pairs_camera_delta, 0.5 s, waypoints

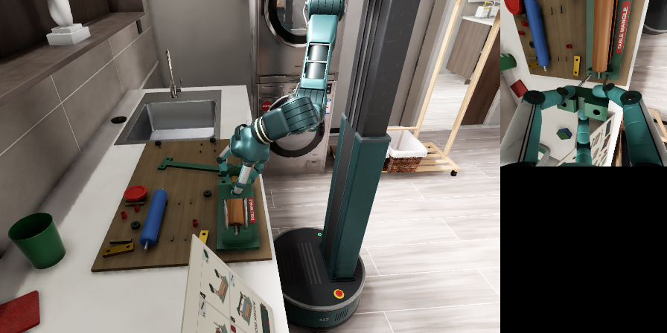R -36 44 747, -33 79 52, 84 49 -22, 32, tips 0 -24 152, 22 13 152, -20 12 154. Base. Camera 672, -2 -83 -56

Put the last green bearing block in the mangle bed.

position x=+0 y=+8 z=+5 rotation rx=-0.8 ry=+0.4 rz=+0.2 grip=-15 thumb thumb_x=+0 thumb_y=+6 thumb_z=-2 index index_x=-7 index_y=-4 index_z=-3 middle middle_x=+18 middle_y=-10 middle_z=-9 | base forward=+0 left=+0 turn_left=+0.0
